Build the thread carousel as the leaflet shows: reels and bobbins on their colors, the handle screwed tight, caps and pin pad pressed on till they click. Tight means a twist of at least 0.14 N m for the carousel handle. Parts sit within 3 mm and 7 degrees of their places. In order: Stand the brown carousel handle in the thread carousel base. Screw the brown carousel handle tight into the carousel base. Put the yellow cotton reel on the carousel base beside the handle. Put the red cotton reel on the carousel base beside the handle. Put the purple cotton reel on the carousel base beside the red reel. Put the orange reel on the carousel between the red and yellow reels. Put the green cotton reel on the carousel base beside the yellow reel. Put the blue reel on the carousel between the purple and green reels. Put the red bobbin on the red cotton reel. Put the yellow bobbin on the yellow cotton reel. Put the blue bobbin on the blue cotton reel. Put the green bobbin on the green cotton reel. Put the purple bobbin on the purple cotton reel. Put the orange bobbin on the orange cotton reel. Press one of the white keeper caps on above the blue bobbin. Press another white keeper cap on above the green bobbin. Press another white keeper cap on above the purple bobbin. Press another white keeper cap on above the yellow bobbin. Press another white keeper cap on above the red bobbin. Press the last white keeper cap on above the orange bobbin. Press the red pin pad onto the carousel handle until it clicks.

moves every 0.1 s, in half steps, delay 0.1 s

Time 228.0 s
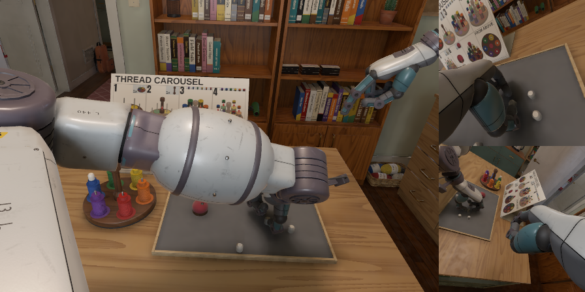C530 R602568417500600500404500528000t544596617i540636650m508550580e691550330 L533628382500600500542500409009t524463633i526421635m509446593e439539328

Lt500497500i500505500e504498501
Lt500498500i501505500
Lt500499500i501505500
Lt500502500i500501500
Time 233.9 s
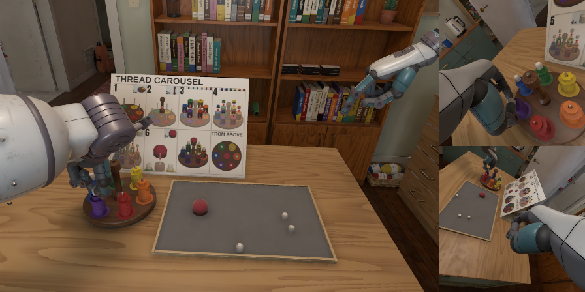C530 R602568417500600500404500528000t544596617i540636650m508550580e691550330 L431612383500600500588500452001t525458632i528428635m509444578e394541272

L500518500
L500518500
hold
hold
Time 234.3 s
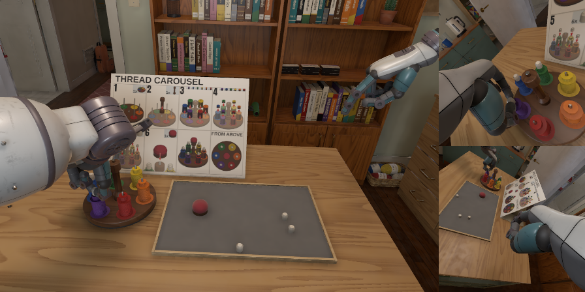C530 R602568417500600500404500528000t544596617i540636650m508550580e691550330 L431612383500600501588501452001t524457632i528428635m509444578e394542272

L500508500
L500500500
L500496500e503492503
L500494500
L500494500
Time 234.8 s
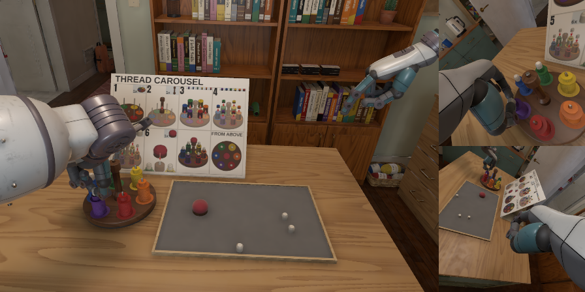C530 R602568417500600500404500528000t544596617i540636650m508550580e691550330 L431612383500600500588500452001t524457633i528428635m509444578e394541272

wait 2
L500498500t502493497i501507496
L500500500t500498499i500503499
Lt500501500i500499500
hold
Lt500501500i500499500
hold
